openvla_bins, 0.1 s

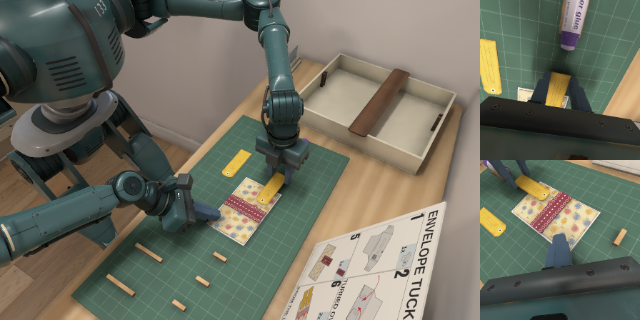R -58 121 755, 74 32 59, 24 70 -68, 0. L 97 35 826, 5 66 75, 82 40 -41, 33. Base. Camera 665, 0 -67 -74

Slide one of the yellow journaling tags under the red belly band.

128 128 128 128 128 128 0 126 131 126 127 128 129 73 128 128 128
